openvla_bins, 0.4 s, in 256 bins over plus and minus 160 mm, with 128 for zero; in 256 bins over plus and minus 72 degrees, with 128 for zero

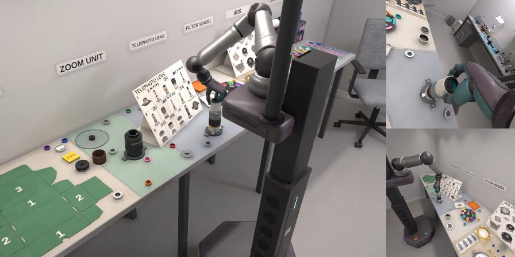R 111 -128 1741, -3 82 57, 100 -2 8, 46, tips 14 16 124, 24 77 125, 6 77 125, -10 43 56, -22 42 51. Base. Camera 1056, 3 -82 -57

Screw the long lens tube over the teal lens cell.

129 129 128 125 196 175 81 128 128 128 128 127 128 127 127 128 128 128 128 128 128 128 128 128 128
